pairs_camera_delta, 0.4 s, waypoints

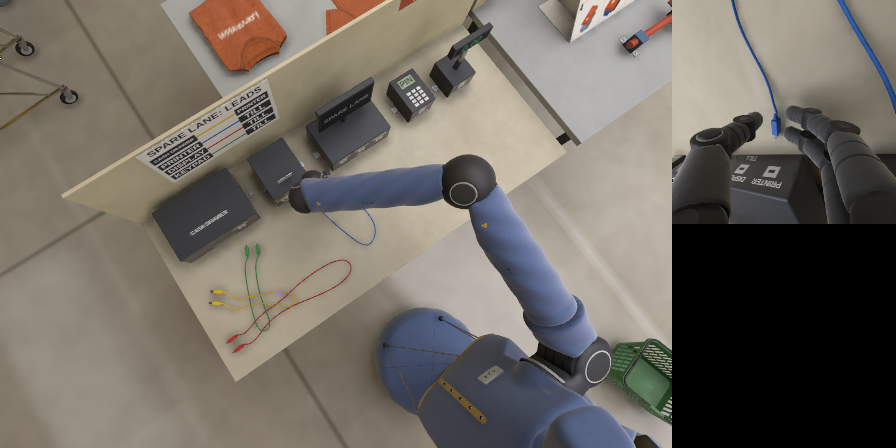R 24 -129 1333, 35 -3 94, -92 18 35, 29, tips 0 -41 183, 15 11 179, -15 10 178. Base. Camera 1339, 1 -17 -99

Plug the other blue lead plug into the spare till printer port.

position x=+0 y=-1 z=+9 rotation rx=+0.6 ry=+0.4 rz=+0.3 grip=-1 thumb thumb_x=+0 thumb_y=+0 thumb_z=+0 index index_x=+0 index_y=+0 index_z=+0 | base forward=+0 left=+0 turn_left=+0.0
